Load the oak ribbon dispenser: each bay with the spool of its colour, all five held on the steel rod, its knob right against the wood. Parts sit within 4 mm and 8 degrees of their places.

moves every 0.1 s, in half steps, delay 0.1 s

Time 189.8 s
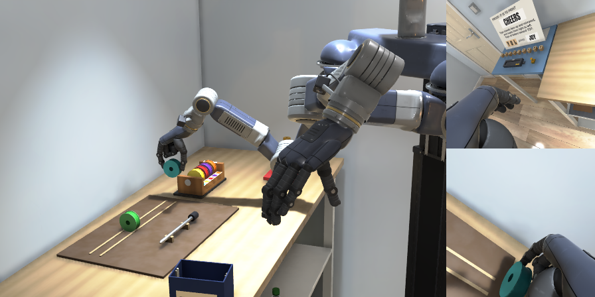C516 R459637682499600500409499542033t515514624i515578625m506545563r490542556l478541551e546631668 L528585461500600500592500538096t515512623i521394624m504394625r487393622l472396602e544559538

R550500582
R545502572e525500521
R532508552
R521512533
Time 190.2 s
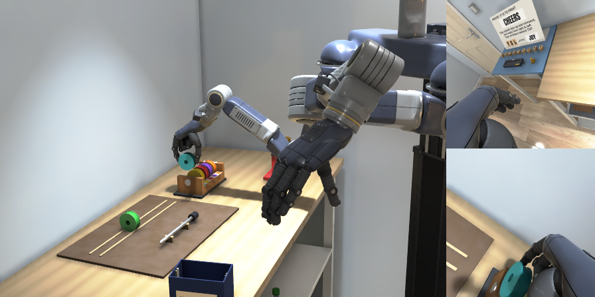C516 R469639700500600500409500542033t514514624i515578625m506545562r490542556l478541551e553632671 L528585461500600500592500538096t515512623i521394624m504394625r487393622l472396602e544559538

R512508514
hold
hold
R502520500
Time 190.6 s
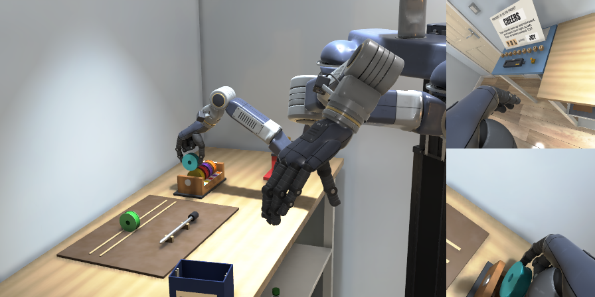C516 R471640703500600500409500542033t514514624i515578625m506545562r490542556l478541551e555633672 L528585461500600500592500538096t515512623i521394624m504394625r487393622l472396602e544559538

R500540500
R500550500
R502548498500500500500
R502540498
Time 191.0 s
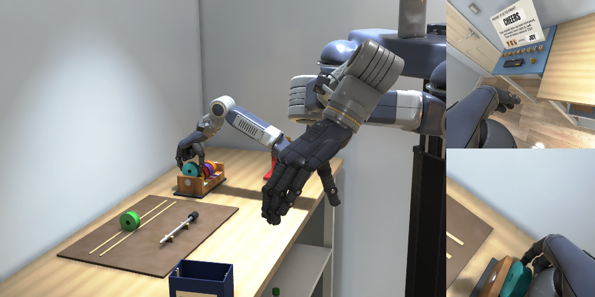C516 R470649703500600500409500541033t514514624i515578625m506545562r490542556l478541551e557635669 L528585461500600500592500538096t515512623i521394624m504394625r487393622l472396602e544559538

R502530498
R502520498
R504512497
R502504500
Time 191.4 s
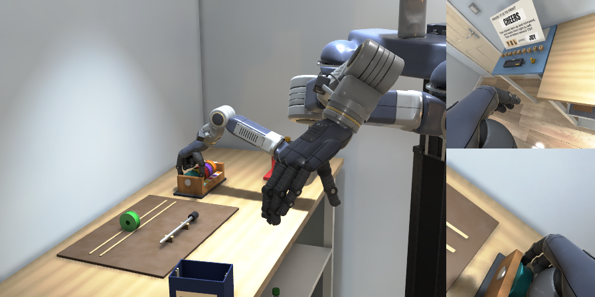C516 R470656703500600500409500542033t514514624i515578625m506545562r490542556l478541551e559637666 L528585461500600500592500538096t515512623i521394624m504394625r487393622l472396602e544559538

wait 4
Rt501514498i502486498r500501500
Rt500505500i500495500r500501500
Rt500499500i500501500r500499500
Rt500498500i500502500r500499500
Rt500497500i500503500
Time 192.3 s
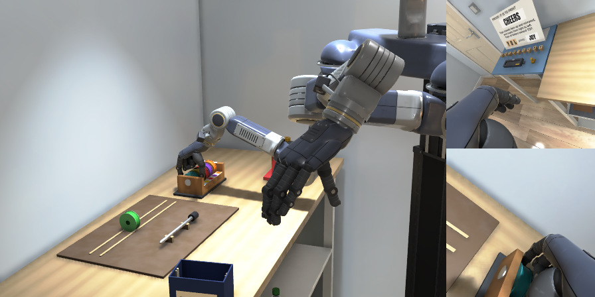C516 R470656703500600500409500542036t514512624i515579625m506545562r490542556l478541551e559637666 L528585461500600500592500538096t515512623i521394624m504394625r487393622l472396602e544559538

Rt500496500i500504500
Rt500490500i500511500m500499505r500500503l500500503
Rt500493500m500499506r500499504l500499503
Rm500500506r500499507l501498506
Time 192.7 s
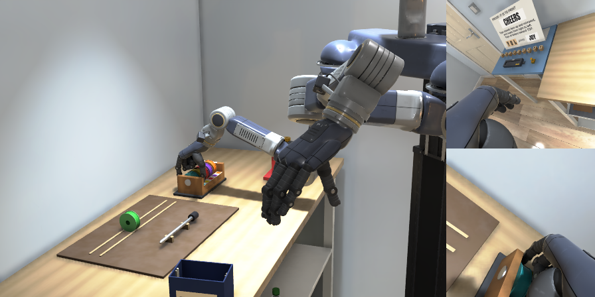C516 R470656703500600500409500542046t514505624i515587626m506545565r490542558l478541552e559637666 L528585461500600500592500538096t515512623i521394624m504394625r487393622l472396602e544559538

Rm500500506l500499503
R504494497m500500505r500499504l500500503
R504480497m500499505r500500502l500500502
R502462500r500500502
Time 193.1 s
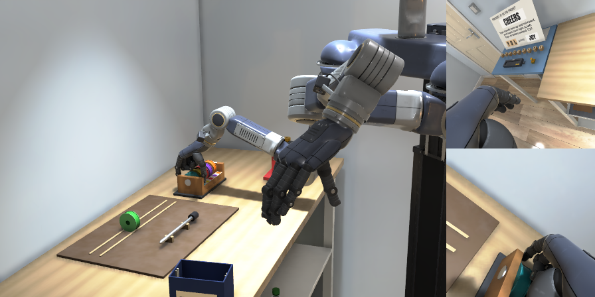C516 R471656703500600500409500542050t514502624i515591625m506544572r490540564l478540557e559637666 L528585461500600500592500538096t515512623i521394624m504394625r487393622l472396602e544559538

R502442498r500500502
R502432498498500500500l501500501
R502436498e482478529
R502446498
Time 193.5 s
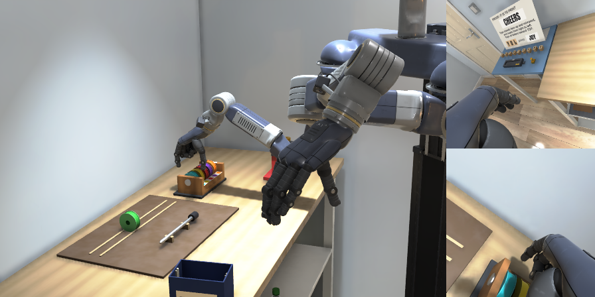C516 R470643702500600499409500542050t514502624i515591625m506544574r490540566l479539559e556634669 L528585461500600500592500538096t515512623i521394624m504394625r487393622l472396602e544559538

R502468500l500500501
hold
R502498498
hold
Rt501500500
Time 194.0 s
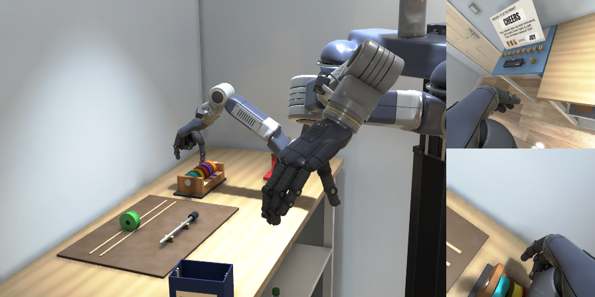C516 R470638702500600499409500542050t514502624i515591625m506544574r490540566l478539560e554632673 L528585461500600500592500538096t515512623i521394624m504394625r487393622l472396602e544559538

Rt501498500i501502500m500500504
Rt501494500i504507500m499502520
Rt500489500i506509500m499522542
Rt500488499i506509500m500555545
Rt500491498i505506499m501554529
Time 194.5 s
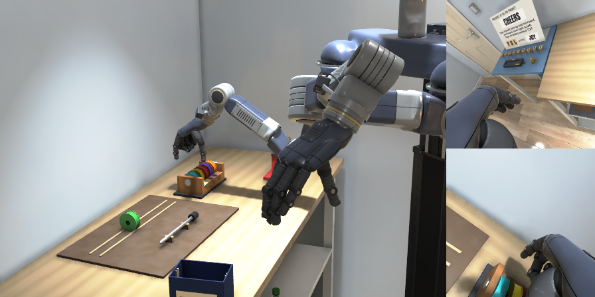C516 R470638702500600499409500542060t515496625i518597626m505546596r490540566l478539560e554632673 L528585461500600500592500538096t515512623i521394624m504394625r487393622l472396602e544559538

Rt500496499i503505499m501541509
Ri502503499m501518500
hold
R503498495t500504501i501496500m500495499
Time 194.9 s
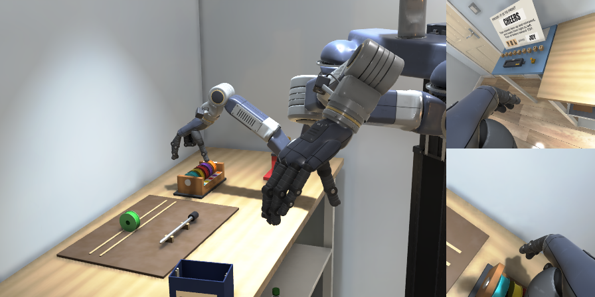C516 R470638702500600499409500542096t515488623i523604625m506603626r490540566l478539560e554632673 L528585461500600500592500538096t515512623i521394624m504394625r487393622l472396602e544559538

R501498478t500512502i500488501m500488500
R499500454t500514501i500488500m500488500
R498500428t500513500i500493499m500487500
R497502411t500510500i500492499m500488500
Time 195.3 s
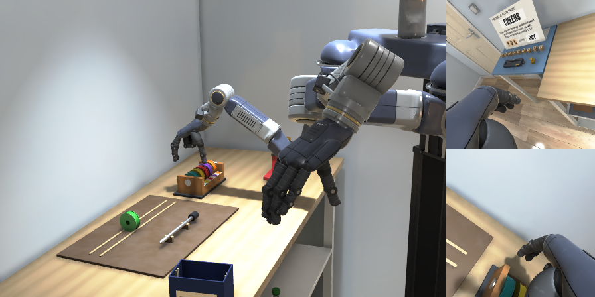C516 R470638697500600499409500542081t515498625i524593626m506595625r490540566l478539560e554633671 L528585461500600500592500538096t515512623i521394624m504394625r487393622l472396602e544559538

R496502402t500512500i500488500m500488500
R495502396500502500500t500513500i500488500m500488500
R495502396t500511500i500488500m500489500e492506475
R495502396t500509500i500495500m500495500e489504479
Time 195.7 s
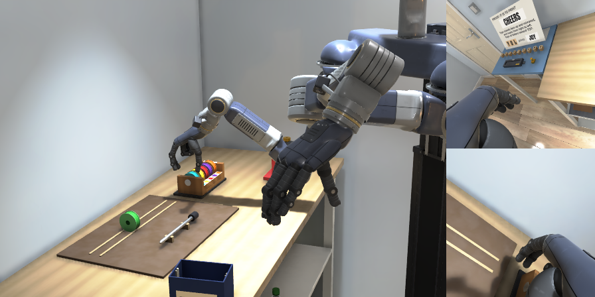C516 R469639676500600499409500542054t515512625i524581625m506580625r490540566l478539560e553636663 L528585461500600500592500538096t515512623i521394624m504394625r487393622l472396602e544559538

R495502396500500500500t500502500i500495500m500496500e483502478
R495502396t500503500i500497500e478500477
R495502396500502500500t500502499m500497499r500500499e474496477
R495504396t500502500m500499500r500500499
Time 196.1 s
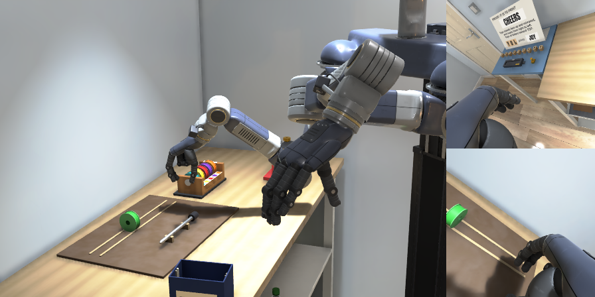C516 R467639653500600500410500543039t515519625i524574625m506573625r490540566l478539560e551637658 L528585461500600500592500538096t515512623i521394624m504394625r487393622l472396602e544559538

R495508396i500499500r500501500
R496516402r500500501
R497534422500500500500
R498552448
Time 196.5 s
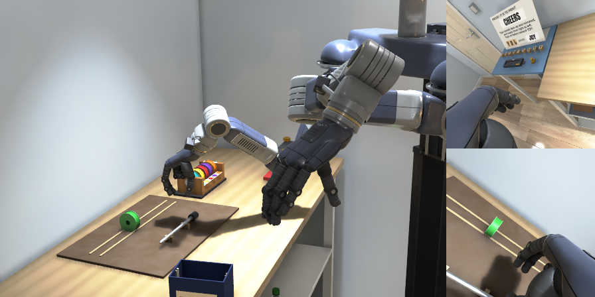C516 R466642630500600500410500544036t515521625i524573625m506572625r490541566l478539560e545636652 L528585461500600500592500538096t515512623i521394624m504394625r487393622l472396602e544559538

R502554473500500500500
R503542492
R502522498
hold
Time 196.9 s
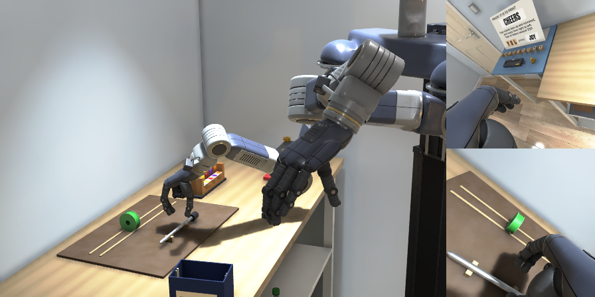C516 R466653622500600500410500544036t515521625i524572625m506572625r490540567l479539560e548638649 L528585461500600500592500538096t515512623i521394624m504394625r487393622l472396602e544559538

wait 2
R502498502
hold
R503498504
hold
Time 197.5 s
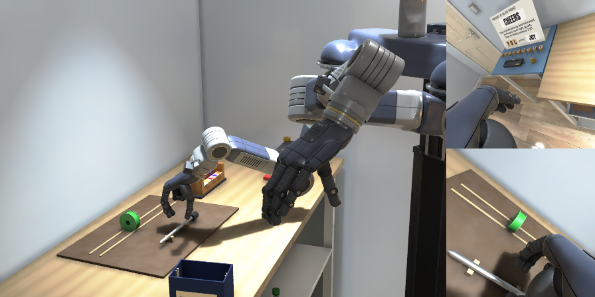C516 R466654622500600500410500544036t515521625i524572625m506572625r490540567l479539560e549639649 L528585461500600500592500538096t515512623i521394624m504394625r487393622l472396602e544559538

hold
hold
R502514502500498500500t500506500i500495500m500495500e503500506
R504528501
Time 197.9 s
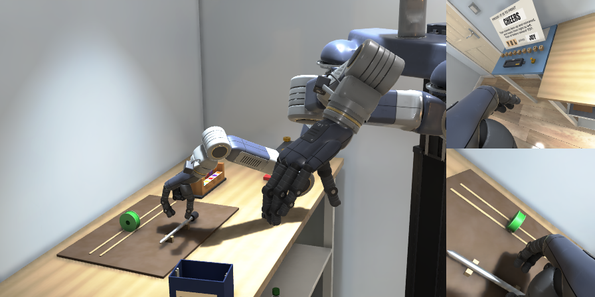C516 R466654623500600500410500544036t515521625i524572625m506572625r490540567l479539560e549639649 L528585461500600500592500538096t515512623i521394624m504394625r487393622l472396602e544559538

R504532499500498500500i500495500m500495500
R504530499t500505500i500495500m500495500
R502522500t500505500i500495500m500495500
R502514500t500505500i500495500m500495500
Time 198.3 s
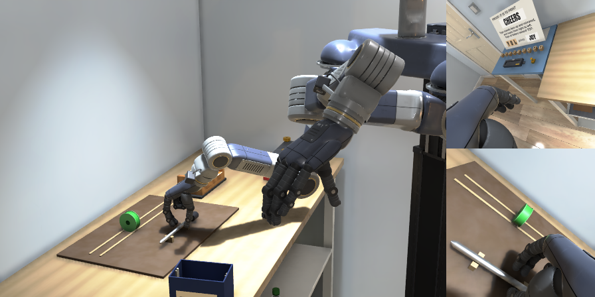C516 R466661623500600500409500542022t515528625i524565626m506565625r490540567l479539560e553640649 L528585461500600500592500538096t515512623i521394624m504394625r487393622l472396602e544559538

Rt500505500i500494500m500495500
R502500502t500505500i500494500m500495500
Rt500505500i500494500m500495500
Ri500494500m500495500
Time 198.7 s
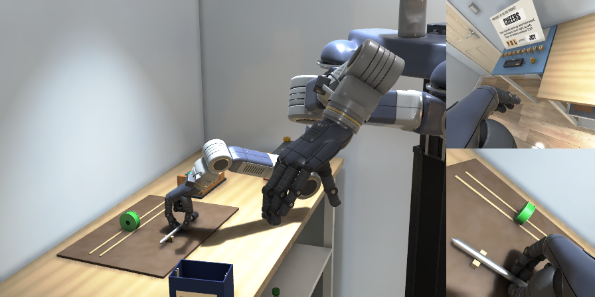C516 R466662623500600500409500542010t515534625i524558626m506559625r490540567l479539560e554640649 L528585461500600500592500538096t515512623i521394624m504394625r487393622l472396602e544559538

Rt499500500i500494500m500495500
Rt500503499i500498499m500499499
Rt501512496i499495498m500497498r500500498l500500499
R502500500t502521492i498493496m500494496r500500497l501500497
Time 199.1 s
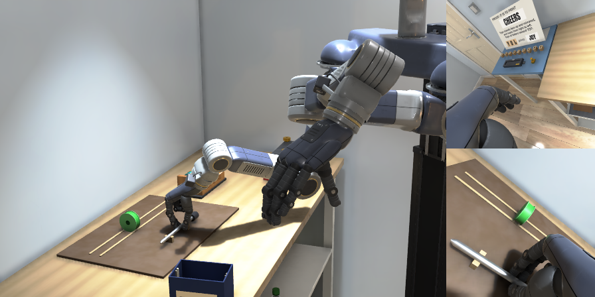C516 R466662623500600500409500542007t515534625i524555626m506556625r490540567l479539560e554640649 L528585461500600500592500538096t515512623i521394624m504394625r487393622l472396602e544559538

Rt502525490i497490495m499491495
Rt502523491r500500497
Ri498489496r500500497l501500498
R502496500t502521492l500500498
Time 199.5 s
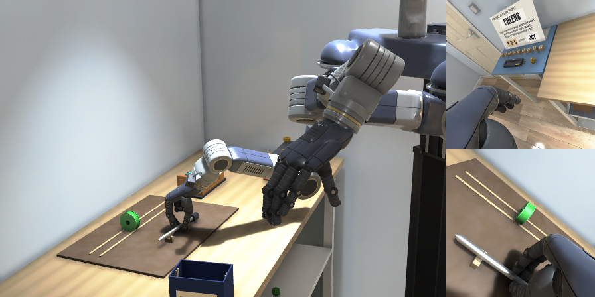C516 R466662623500600500409500542004t515537624i523556625m506556625r490540563l479539557e554640649 L528585461500600500592500538096t515512623i521394624m504394625r487393622l472396602e544559538

R502488500r500500497l500500498
R502478500r500500497l500500498
R502464502m500495498l500501498
R502452502t502510496i498494498m500497499r500501497l500501498
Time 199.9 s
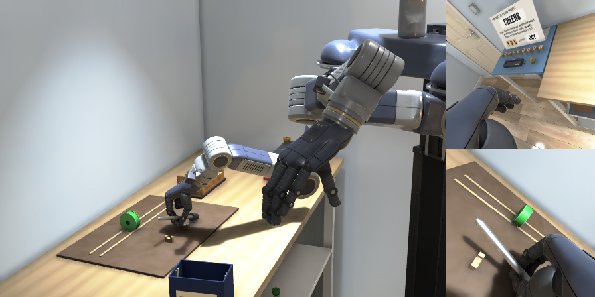C516 R466659623500600500409500543000t515545622i524552624m505551622r490540560l479540554e553640649 L528585461500600500592500538096t515512623i521394624m504394625r487393622l472396602e544559538

R502446500t501504499i499497499m500499500l500501498
R502446500t501506498i499496499m500498500l500501498
R502456500t500498502i500498500m501499502r500500508l500498507
R502470500i500498501
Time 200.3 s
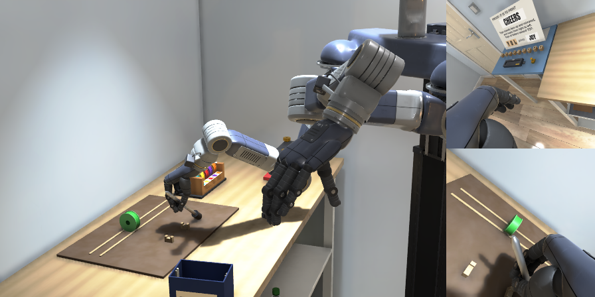C516 R466648623500600500409500542000t515544622i524552625m506552624r490541557l478541552e547638650 L528585461500600500592500538096t515512623i521394624m504394625r487393622l472396602e544559538

R502484500t500496501i499500500m500502501
Rt500508497i498494498m500497498r500500501l501500501
Rt501517493i497490495m499493496r500500497l501501498
Rt502517494i499494497
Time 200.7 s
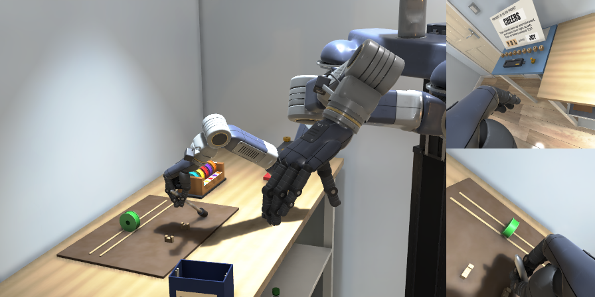C516 R466645623500600500409500542000t515541624i523549625m506551624r490540565l479539559e545636650 L528585461500600500592500538096t515512623i521394624m504394625r487393622l472396602e544559538

Ri499496498r500500497l501500497
Rr500500497l501500498
R502504500t503517494i499495498l500500498
R502512500r500500497l500500498
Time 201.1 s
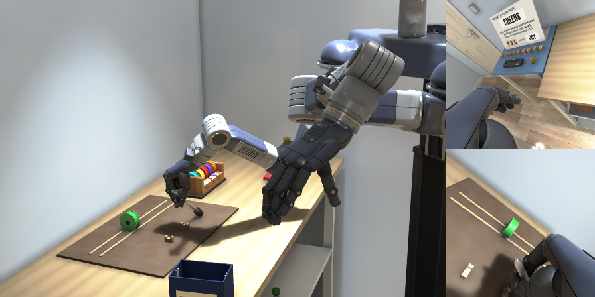C516 R466645623500600500409500542000t515542624i523549625m506549624r490540561l479539556e545636650 L528585461500600500592500538096t515512623i521394624m504394625r487393622l472396602e544559538

R500522500t503518493l500500498
R498530498i498494497m500494497r500501497l500501498e511504505
R500534498t503518492l500501498
R500534500t503519492l500501498
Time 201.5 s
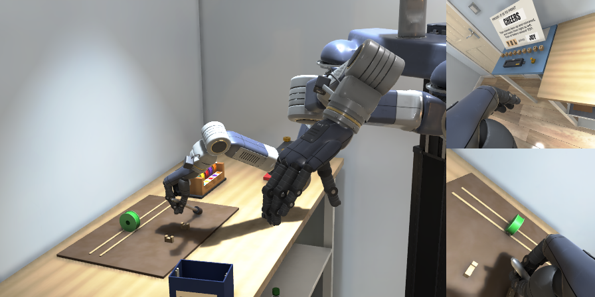C516 R466651622500600500409500542000t515543624i523549625m506549624r491541558l479540553e547637650 L528585461500600500592500538096t515512623i521394624m504394625r487393622l472396602e544559538

R498534498i498493497m499493497r499501499
R498534498l500501499
R500530498t503519492r499501499
R502526500r500501499l500501499
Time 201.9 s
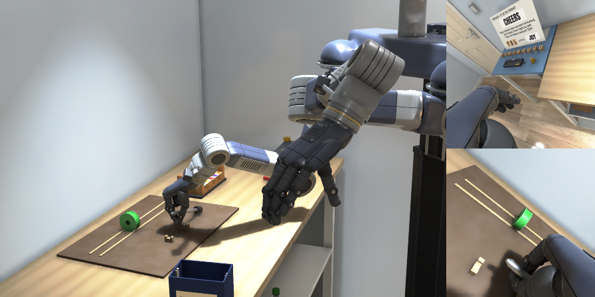C516 R465659622500600500409500542000t515543624i523549625m506549624r490542557l478541551e550639649 L528585461500600500592500538096t515512623i521394624m504394625r487393622l472396602e544559538

R500518500
R500514500t502516494i499495498m500495497r500501499
R502508498t502510497i500498499m500498499
hold
